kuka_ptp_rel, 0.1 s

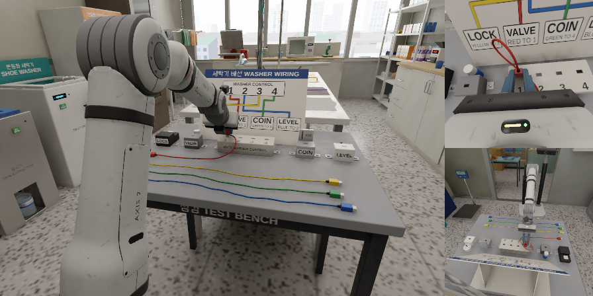R joints 8 18 100 2 12 -2, 725 -95 74, 76 -10 -64, -14 -99 0, 17. Torso joints 217. Camera -117 -192 373, 91 13 -40, 12 -99 -3

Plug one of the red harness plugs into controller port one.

PTP_REL {A1 0.01, A2 0.21, A3 0.26, A4 0.17, A5 -0.45, A6 -0.17}
GRIP(0.1)
